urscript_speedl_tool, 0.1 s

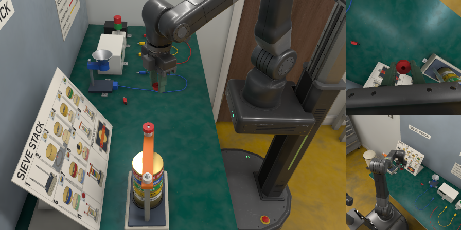R -12 549 722, 0 100 0, 62 0 -79, 29. Base. Camera 1602, 4 68 73, 100 -6 0

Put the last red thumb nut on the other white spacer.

speedl(in_tool([-0.135, 0.131, -0.081, 0.07, 0.02, -0.73]), a=5)
rq_move(255)
set_base([0.000, 0.000, 0.00])
